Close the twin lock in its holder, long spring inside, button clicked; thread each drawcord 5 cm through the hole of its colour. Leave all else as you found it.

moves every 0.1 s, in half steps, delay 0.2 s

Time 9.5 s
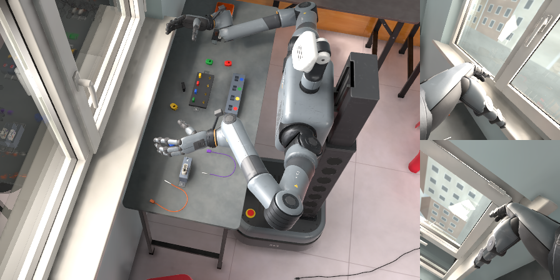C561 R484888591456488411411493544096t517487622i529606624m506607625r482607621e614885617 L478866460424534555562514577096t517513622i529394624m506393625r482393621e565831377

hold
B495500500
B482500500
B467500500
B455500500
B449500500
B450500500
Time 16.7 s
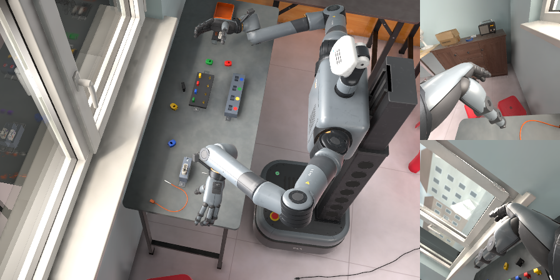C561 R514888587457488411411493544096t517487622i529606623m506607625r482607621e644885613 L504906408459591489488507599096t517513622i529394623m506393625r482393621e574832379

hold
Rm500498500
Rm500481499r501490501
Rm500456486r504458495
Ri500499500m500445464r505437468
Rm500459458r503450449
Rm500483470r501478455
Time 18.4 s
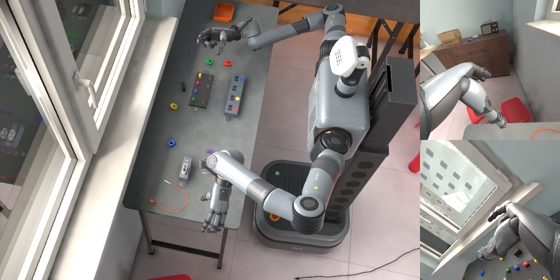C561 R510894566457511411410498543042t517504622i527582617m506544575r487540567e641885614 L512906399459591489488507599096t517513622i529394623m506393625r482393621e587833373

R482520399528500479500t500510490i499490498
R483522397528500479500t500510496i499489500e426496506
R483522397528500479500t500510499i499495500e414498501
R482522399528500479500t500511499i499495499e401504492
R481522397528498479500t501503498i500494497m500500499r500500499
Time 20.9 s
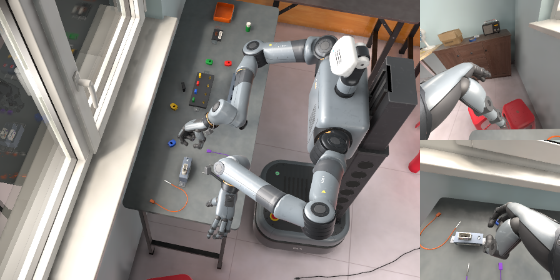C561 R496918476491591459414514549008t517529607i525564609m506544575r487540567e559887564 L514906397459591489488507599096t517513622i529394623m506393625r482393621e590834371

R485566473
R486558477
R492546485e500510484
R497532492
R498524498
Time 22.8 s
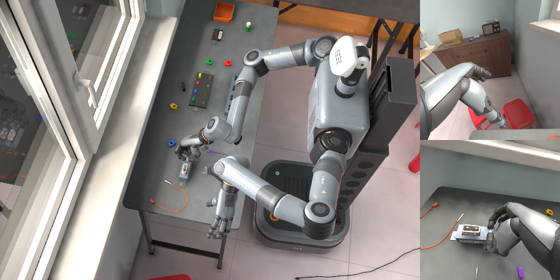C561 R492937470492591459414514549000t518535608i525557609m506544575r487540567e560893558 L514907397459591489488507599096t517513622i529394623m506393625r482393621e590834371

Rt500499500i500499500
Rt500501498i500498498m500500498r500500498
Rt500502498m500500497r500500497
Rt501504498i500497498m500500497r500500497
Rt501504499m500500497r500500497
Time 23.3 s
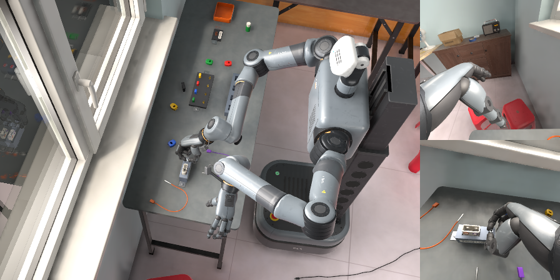C561 R492937470492591459414514549000t517535607i525554608m506544573r487540565e560893558 L514907397459591489488507599096t517513622i529394623m506393625r482393621e590834371

Rm500500497r500500497
Ri500497499m500500497r500500497
R500490500m500500497r500500497
R500474500m500500497
R500462498i500496498m500500497r500501498
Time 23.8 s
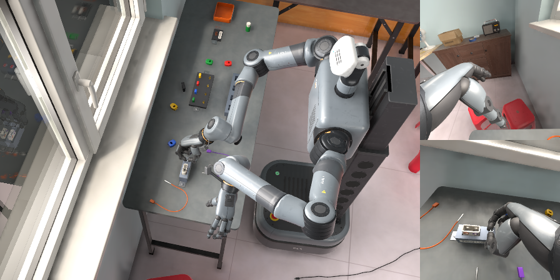C561 R492937470492591459414514549000t517536607i525554609m506544568r487540560e560893558 L514907397459591489488507599096t517513622i529394623m506393625r482393621e590834371

R499460492
R496470476
R489486457e486482459
R487498453
R490506463
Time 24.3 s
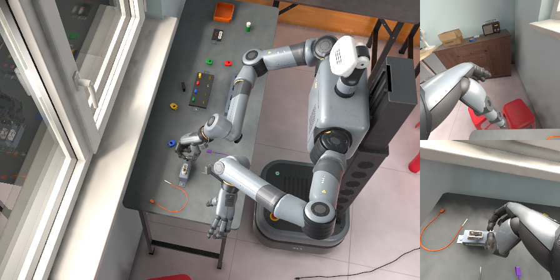C561 R491929464492591459414514549000t517536607i525554608m506544565r487541559e558890553 L514906397459591488488507599096t517513622i529394623m506393625r482393621e590834371

R496508478
R499502492
hold
hold
R500500500
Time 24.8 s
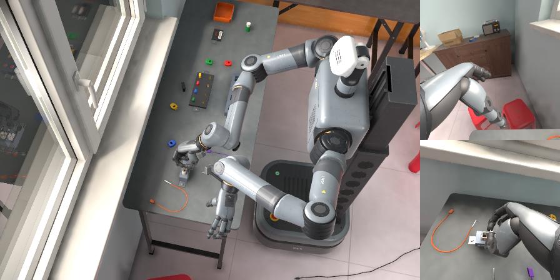C561 R490930459492591459414514549000t517536607i525554608m506544565r487541559e557889548 L514906397459591488488507599096t517513622i529394623m506393625r482393621e590834371

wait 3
R500502500
R502504496
R502508496
R502508498
R500510500
R500510500
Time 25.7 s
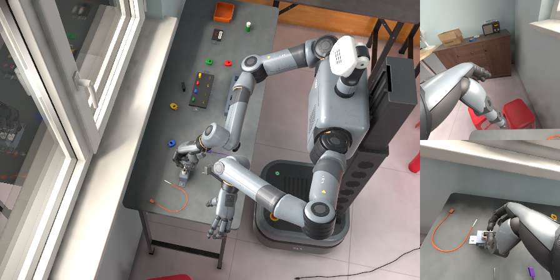C561 R490931459491591459414514549000t517536607i525554608m506544565r487541559e557889547 L514907397459591489488507599096t517513622i529394623m506393625r482393621e590834371

R500510500
R500510500
R500500500
hold
hold
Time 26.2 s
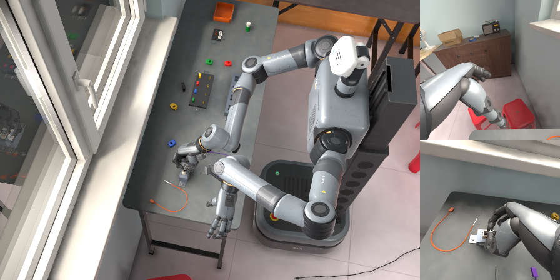C561 R490933459491591458414514549000t517536606i525554608m506544565r487541559e558890547 L515906397459591488488507599096t517513622i529394623m506393625r482393621e590834371

hold
hold
R500500502
Ri500497499r500501499
Rt500501500i500499500r500501500
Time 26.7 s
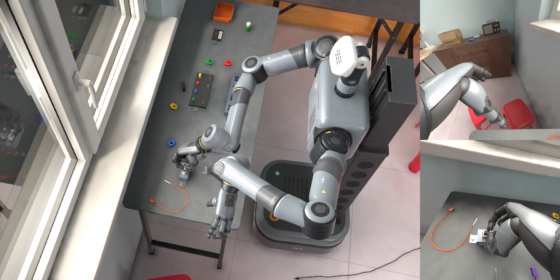C561 R490933459491591459414514549000t517536607i525554608m506544565r487541559e558890547 L515907397459591489488507599096t517513622i529394623m506393625r482393621e590834371

Rt500499500i500501500r500499500
Rr500499501
Rt500498500i500502500
Rt500497500i500502500
Rt500494500i501506500m500500501
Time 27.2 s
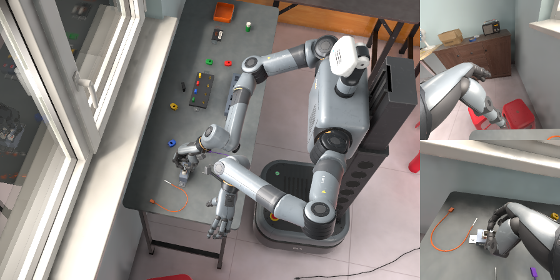C561 R490932459491591459414514549000t517535607i525555609m506544565r487541559e558890547 L514907397459591489488507599096t517513622i529394623m506393625r482393621e590834371

Rt500493501i501507500m500500505r500499504
Rt500496501m500500506r500499505
Rt500500501m500500506r500499506
Rt500502500m500500504r500500504
Rm500500503
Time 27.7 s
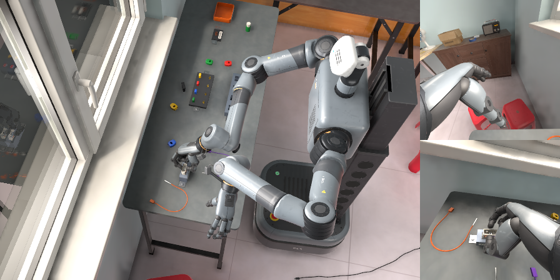C561 R490933459491591459414514549008t517529608i525563609m506544571r487540564e558890547 L514907397459591489488507599096t517513622i529394623m506393625r482393621e590834371

R500498500
Rr500500501
R500496502
R503480510
R504460520
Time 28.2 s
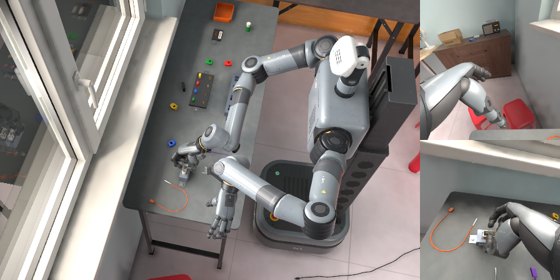C561 R490932459491591459414514549007t517530607i525563609m506544574r487540567e558890547 L514907397459591489488507599096t517513622i529394623m506393625r482393621e590834371

R507456527
R507466529
R504482520
hold
hold
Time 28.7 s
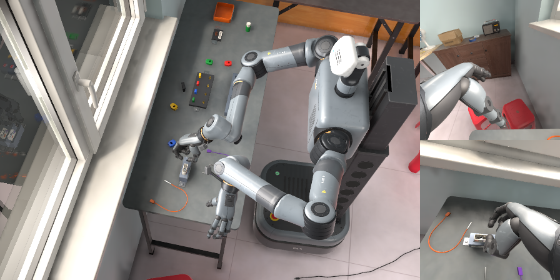C561 R491924465491591458414514549007t517530607i525563609m506544574r487540567e557889553 L515906397459591489488507599096t517513622i529394623m506393625r482393621e590834371

hold
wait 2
Rt500499501i500501502m500500501
Rt500494506i501508509m500501510
Rt499480515i502524516m500512531
Rt500468514i503534512m500541545
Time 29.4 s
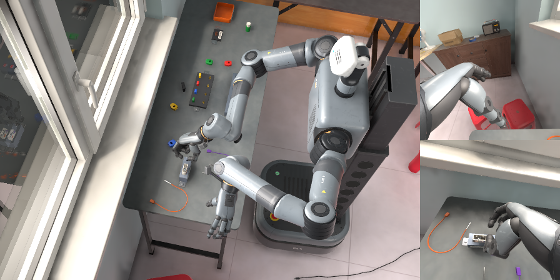C561 R491924465491591459414514549008t517530608i525564610m506544575r487540567e557888553 L514907397459591489488507599096t517513622i529394623m506393625r482393621e590834371

Rt500466507i503529504m500553537
Rt501477500i502519498m500545516
Rm500525502
Rt500495499m500513500
Rm500507500
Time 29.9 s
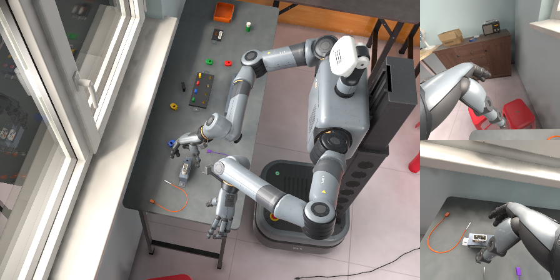C561 R491924465491591459414514549096t517489622i529606623m506600624r487540567e557888553 L514907397459591489488507599096t517513622i529394623m506393625r482393621e590834371

hold
hold
R499500532509494505500t500504501i499491502m500496500
R499498564515488512500t500509502i499485502m500490500e506490560
R497498587520484518500t500511502i499485501m500488500e512488579
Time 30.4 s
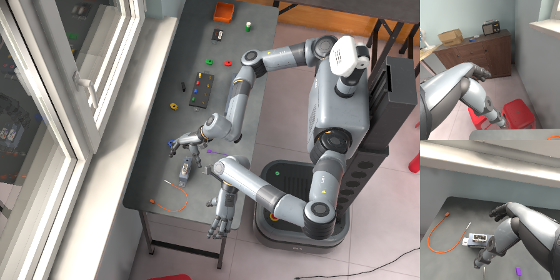C561 R491924467491591461413512548096t517488622i529604624m506606625r487540567e558888555 L514907397459591489488507599096t517513622i529394623m506393625r482393621e590834371

R498496593522482520500t500512501i499489500m500488500e517484583
R498498593522482520500t500512500i499490500m500488500
R498498593522482520500t500510500i499489500m500488500
R498500595524482520500t500510500i499489500m500488500
R498500595524482520500t500510500i499490500m500488500e538476578
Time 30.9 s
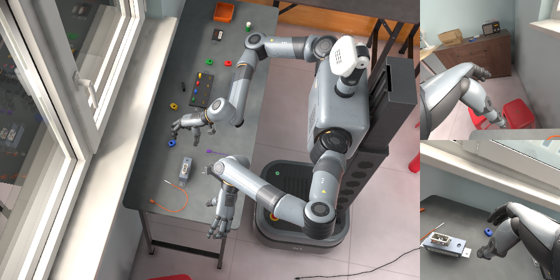C561 R490923494478595479406485531059t517507624i527581625m506584625r487540567e563885577 L514907397459591489488507599096t517513622i529394623m506393625r482393621e590834371

R498502595524482520500t500509500i499494500m500493500e542472574
R496500597522482518500t500509500m500495500e548472571
R494504597519480508500t500500499i500498500m500498500e551468569
R494510597516478496500t500504499i500496499m500495499r500500497e551458563
R492512601513476487500i500500499m500498500r500501500e550448557
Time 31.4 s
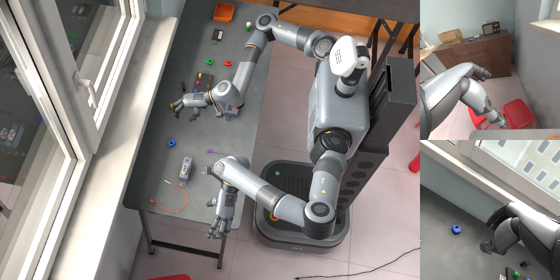C561 R488924518467594492406468511039t517518624i526573625m506574625r487540567e574878596 L514907397459591489488507599096t517513622i529394623m506393625r482393621e590834371

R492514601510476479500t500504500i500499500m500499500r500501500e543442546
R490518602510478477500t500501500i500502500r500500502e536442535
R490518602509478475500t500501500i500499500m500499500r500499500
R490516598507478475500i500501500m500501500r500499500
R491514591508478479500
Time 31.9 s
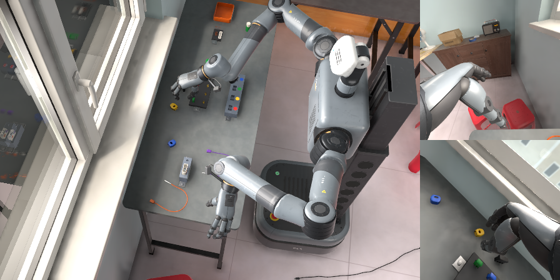C561 R487928548488599497402488486034t517521623i526571624m506572624r487540566e585863607 L514906397459591488488507599096t517513622i529394623m506393625r482393621e590834371

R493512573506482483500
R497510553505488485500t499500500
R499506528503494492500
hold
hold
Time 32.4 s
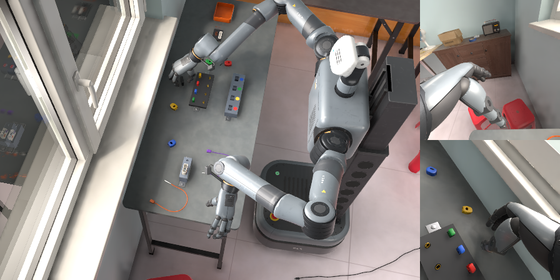C561 R486931563500600500403500474035t517521623i526572624m506573624r487540566e586856608 L514907397459591488488507599096t517513622i529394623m506393625r482393621e590834371

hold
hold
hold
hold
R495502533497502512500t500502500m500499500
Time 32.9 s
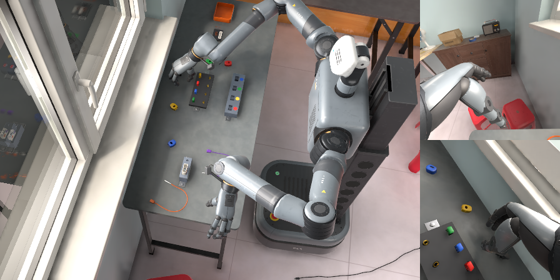C561 R486931563500600500403500474035t516521623i526572624m506573624r487540566e586856608 L514907397459591488488507599096t517513622i529394623m506393625r482393621e590834371

R491504565494504523500t501506500i500498500m500497500r500501498
R489506586493506529500t500501500i500499500m500499500r500501500
R487506586493506533500t500498500r500500501
R490508573493504527500i500501500
R493506553494504521500
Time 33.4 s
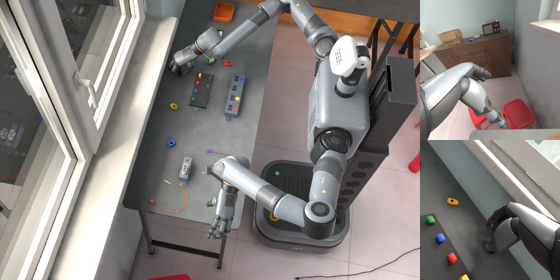C561 R483932578481598496404480478032t517523623i526571624m506572624r487541566e595860613 L515906397459591489488507599096t517513622i529394623m506393625r482393621e590834371

R495502529
hold
hold
hold
hold
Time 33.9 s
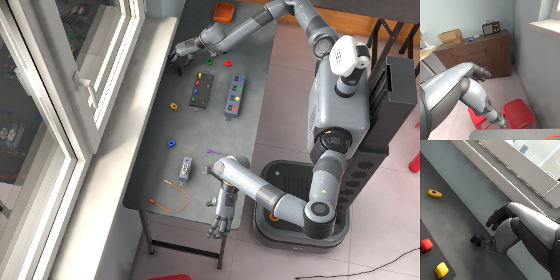C561 R481933586472596494406471480034t517522623i526572624m506572624r487540567e599864614 L514906397459591489488507599096t517513622i529394623m506393625r482393621e590834371

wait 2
R500502498i500499500
R500508498502500496500t500504500m500498500r500500499
R500510498501500494500t500501500r500501500
R500510496501500494500t500501500m500499500r500501500
R502510496501500494500t500504500i500497500m500498500r500500499
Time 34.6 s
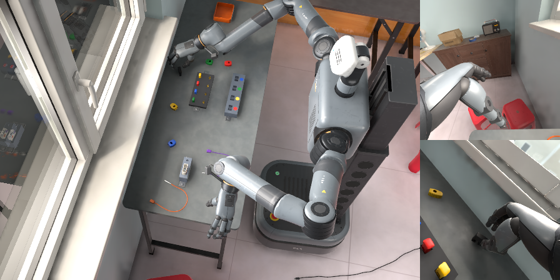C561 R481934585474596495406474480031t517524623i526571624m506570624r487540566e597863614 L514906397459591488488507599096t517513622i529394623m506393625r482393621e590834371

R502510496501500494500t500499500i500501500m500500501r500499500
R500510496502500496500t500503500i500499500m500498500r500499499
R500512496501500494500t500500501i500499500m500499500r500500501e489488495
R500512496501500490500t500503500m500498499r500501500
R498508496503500486500t501506499i500497500m500497499r500500497
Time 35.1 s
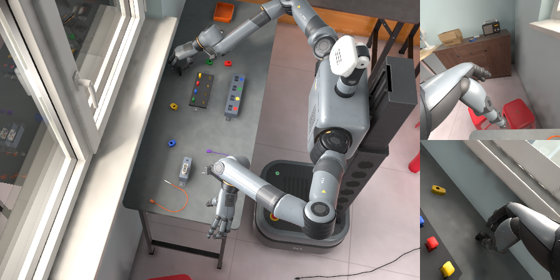C561 R482937584480598496404480480027t517525624i526569624m506569625r487540566e595862613 L514907397459591488488507599096t517513622i529394623m506393625r482393621e590834371

R496510498504500481500t500499500i500499500m500501500r500500501
R496510500504500483500m500501500
R496508498505498485500i500501500r500500502
R498504500503500490500
hold
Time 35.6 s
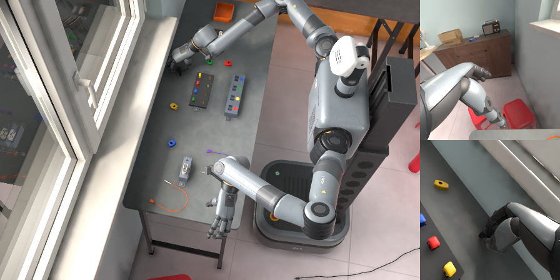C561 R481940584494600499402494479027t517525624i525568624m506568624r487540567e587856609 L514907397459591488488507599096t517513622i529394623m506393625r482393621e590834371

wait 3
Rt500502500i500499500m500499500
Rt500506500i500496500m500496500
hold
Rt500505500i500496500m500496500
Rt500505500i500496500m500496500
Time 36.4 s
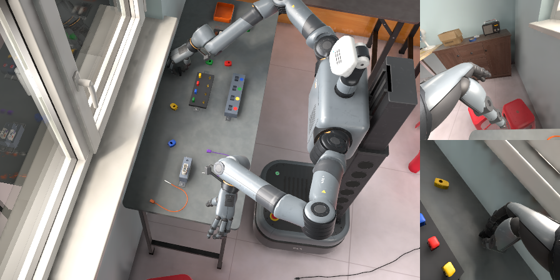C561 R481940584495600499402495480021t517528624i525566625m506566624r487540567e586856609 L514907397459591489488507599096t517513622i529394623m506393625r482393621e590834371

Rt500504500i500496500m500496500
Rt500504500i500495500m500496500
Rt500505500i500495500m500496500
Rt500500499i500499500m500498500
Rt501505498i500499499m500499499r500500499
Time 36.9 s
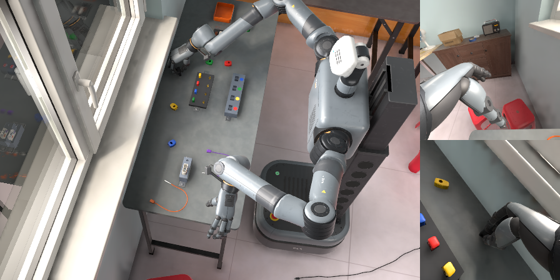C561 R481940584495600499402495480010t517534624i525560625m506560625r487540567e586856609 L514907397459591489488507599096t517513622i529394623m506393625r482393621e590834371

Rt501510496i500496498m500497498r500500497
Rt502514496i500494498m500495498
Rt501513496m500495498r500500497
Rr500500497
Rt501511497r500500497
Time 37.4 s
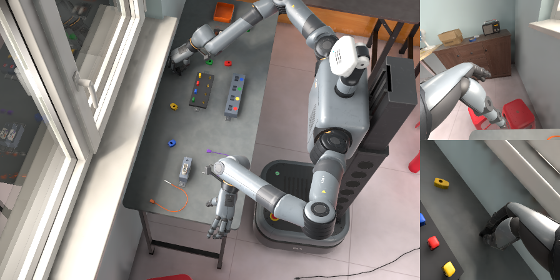C561 R481940584495600499402495480008t517536623i525560624m506560624r487540564e586856609 L514907397459591488488507599096t517513622i529394623m506393625r482393621e590834371

Ri499493498r500500497
hold
Rr500501497
R509490493499500508500
R520476484496500519500
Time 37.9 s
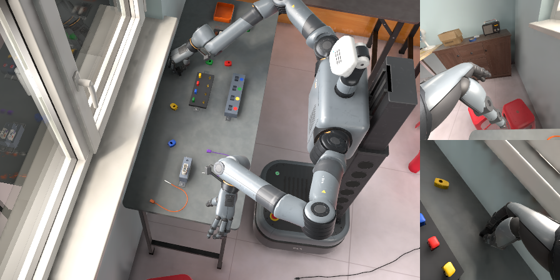C561 R481940584495600499402495480008t517536623i525560625m506560624r487540560e586856609 L514907397459591488488507599096t517513622i529394623m506393625r482393621e590834371

R532466458494500523500r500501498
R535458430494502523500
R525460409494506519500
R512466398495508511500e498526498
R503472395496510504500e475522489
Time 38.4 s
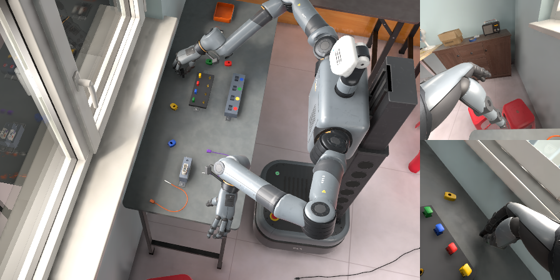C561 R488931570478597496404477482008t517536623i525560625m506560624r486542556e598862614 L515906397459591488488507599096t517513622i529394623m506393625r482393621e590834371

R503472395496510504500e466526483
R505474397496510504500e462526480
R505472397496510504500e455526474
R503472397496510504500e448526467
R503474397496510504500e446528461
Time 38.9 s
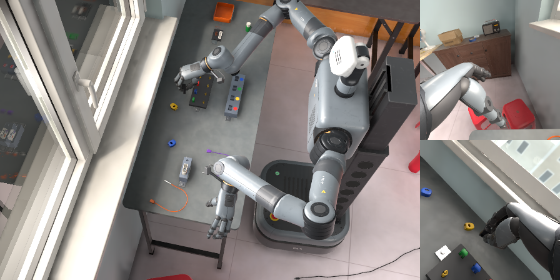C561 R488925545473596495404473491008t517536623i525560625m506560624r486542556e588868609 L515906397459591488488507599096t517513622i529394623m506393625r482393621e590834371

R505476395496508502500e439526450
R505484395498510498500e436524442
R503490395499510494500e430520431
R503496393501508490500e432516423
R503500395501508488500e435510414
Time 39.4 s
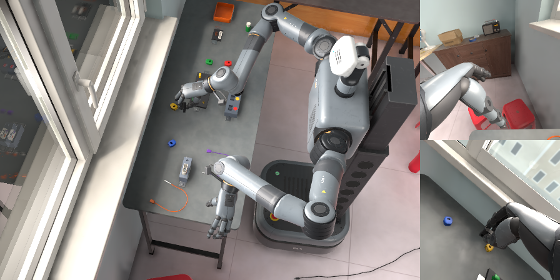C561 R489919517472596495404472501008t517536623i525560625m506560624r486542556e572875595 L515906397459591488488507599096t517513622i529394623m506393625r482393621e590834371

R505500393501510488500e440508406
R505502393501510488500e448508401
R503500393501508488500e455504396
R503500393501508488500e463500393
R503500393499510488500e473498390
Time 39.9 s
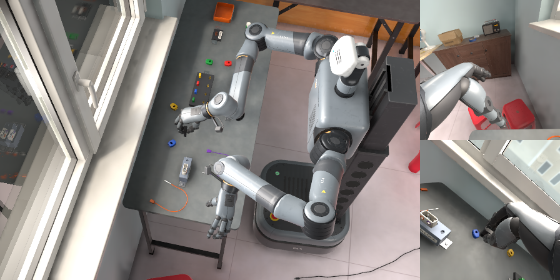C561 R490919488482598498402483509008t517536623i525560625m506560624r486542556e557877569 L514907397459591488488507599096t517513622i529394623m506393625r482393621e590834371

R505502397499510488500e481494389
R504502403501508488500
R503512427501506492500
R502520458500502496500
R501518486
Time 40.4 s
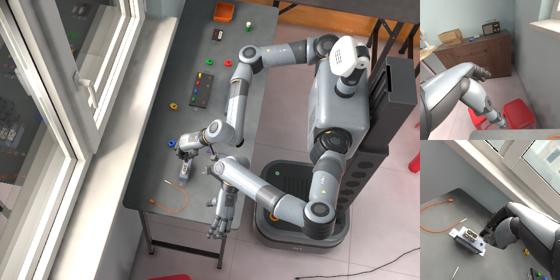C561 R492920461494600499402494517008t517536623i525560625m506560624r486542556e553876541 L514907397459591488488507599096t517513622i529394623m506393625r482393621e590834371

R500508498498500500500
hold
hold
hold
hold
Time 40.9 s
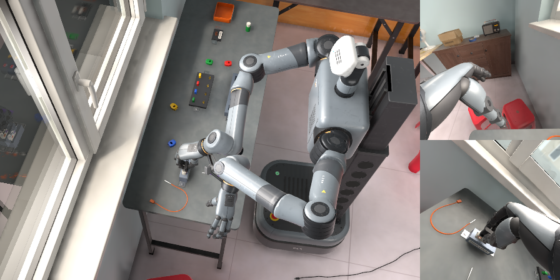C561 R492923458495600499402495518008t517536623i525560625m506560624r486542556e553877539 L514906397459591488488507599096t517513622i529394623m506393625r482393621e590834371

hold
R500500502500500502500
R500504502503500510500
R498508502506502516500
R498510502508502515500
R498508502505500514500
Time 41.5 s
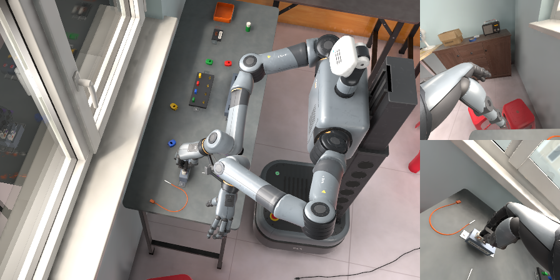C561 R491923458490600500402490518008t517536623i525560625m506560624r486542556e553877539 L514907397459591489488507599096t517513622i529394623m506393625r482393621e590834371

R496508504
R495510507
R495510507
R496508504
R498508502
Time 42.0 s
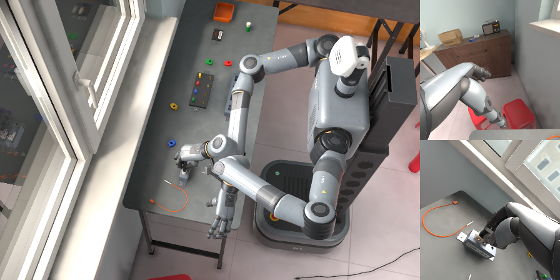C561 R490926459483598503403482518008t517536623i525560625m506560624r486542556e553878539 L514907397459591488488507599096t517513622i529394623m506393625r482393621e590834371

R502510500
R502510498
R502510498
R500512500
R500512502
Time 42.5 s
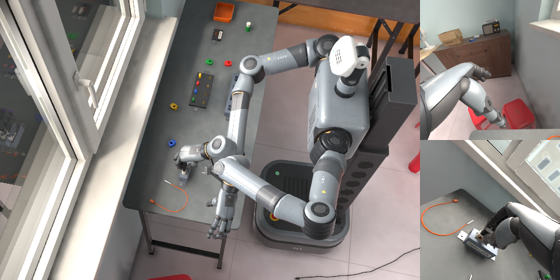C561 R490928459483598503403482518008t516536623i525560625m506560624r486542556e554880539 L514907397459591489488507599096t517513622i529394623m506393625r482393621e590834371

R500500500
R498500500
hold
hold
hold
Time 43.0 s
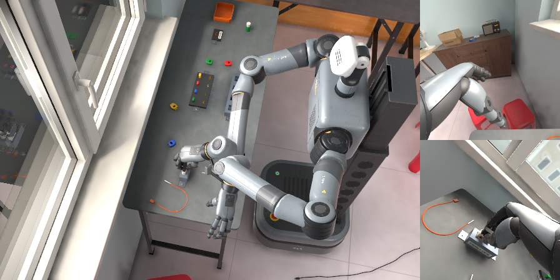C561 R490929459483598503403483518007t516536623i525560625m506560624r486542556e554880539 L514907397459591489488507599096t517513622i529394623m506393625r482393621e590834371

hold
Rt502510497i500494498r500501500
Rt501504499i500497499m500498499
Rt500499500i500501500m500501500r500499500
Rr500499500
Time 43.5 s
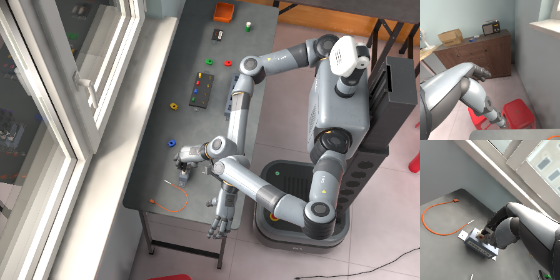C561 R490929459483598503403483518008t517536623i525560625m506560624r486543556e554880539 L515906397459591489488507599096t517513622i529394623m506393625r482393621e590834371

Rt500498500i500502500m500502500
Rt500498500i500502500m500502500
Rt500496500i500504500m500504500
Rt500491500i501505500m500505500r500499504
Rt500490500r500498506
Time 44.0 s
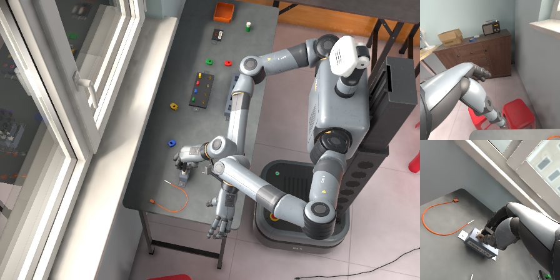C561 R490929459483598503403483518013t516534623i525563625m506563624r487542556e554880539 L515906397459591489488507599096t517513622i529394623m506393625r482393621e590834371

Rt500494500r500498506
R500498500t500499500r500500506
hold
Rr500500503
R500498502
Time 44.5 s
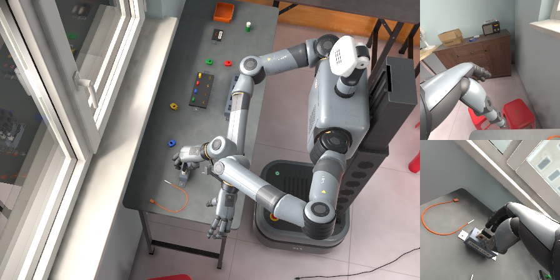C561 R490929459483598503403483518026t516525623i525567625m506567624r487540564e554880539 L514907397459591489488507599096t517513622i529394623m506393625r482393621e590834371

Rr500500501
R502484500
R504464500500502498500
R510466497499502488500
R516484494496502480500
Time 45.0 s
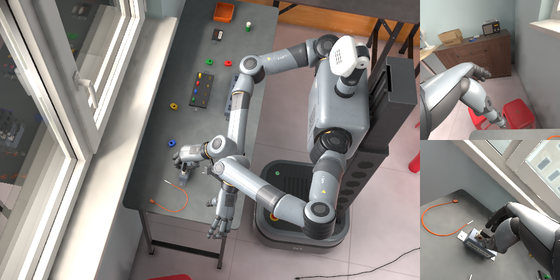C561 R490925459483599503403483519025t516526623i525567625m506567624r487540567e554879539 L514907397459591489488507599096t517513622i529394623m506393625r482393621e590834371

R516496496496502478500
R512500497496502482500
R508506497499502488500
R506512499499500494500
hold
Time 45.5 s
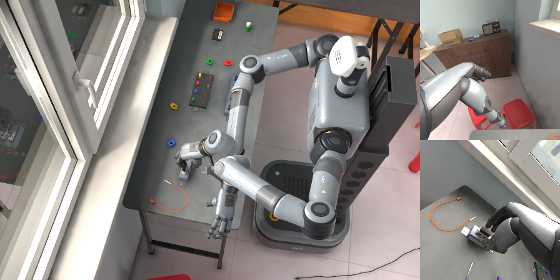C561 R494923458499600500402499521025t516526623i525567625m506567624r487540567e554878537 L514907397459591488488507599096t517513622i529394623m506393625r482393621e590834371

R500504500
hold
hold
hold
R500504502
